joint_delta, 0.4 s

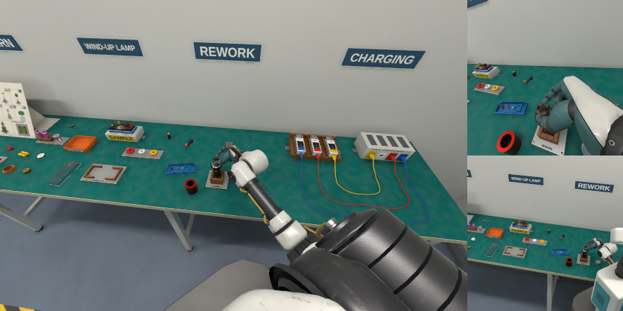R joints 3 17 101 18 -45 58, 540 -284 154, 48 55 -68, 77 -63 3, 12, tips 15 27 124, 15 64 125, 7 43 69, -10 40 61, -21 40 55. Torso joints 457. Base. Head -34 47. Camera 57 -48 758, 56 -37 -74, -55 -83 0

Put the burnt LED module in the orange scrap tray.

R507514541500455521488t500505499i501497499m500501497r500500498l500501498 B500500500
